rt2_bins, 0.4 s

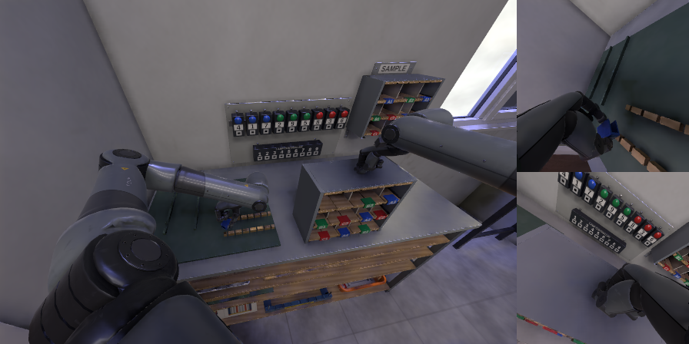R 687 34 280, -14 -7 -99, 76 63 -16, 0, tips 37 65 100, 25 44 63, 6 40 65, -13 37 59. L 368 394 77, -32 -8 -94, 35 -94 -3, 7, tips 16 -30 123, 25 -62 125, 6 -44 64, -13 -42 57. Base. Head 37 38. Camera 112 51 645, 64 47 -61, 60 -80 0

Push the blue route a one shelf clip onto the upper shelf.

0 128 128 128 128 128 128 255 128 128 128 128 128 128 128 128 128 128 128 128 202 133 130 127 127 31 255 129 128 128 128 128 128 128 127 128 128 127 128 128 128 128 128 128
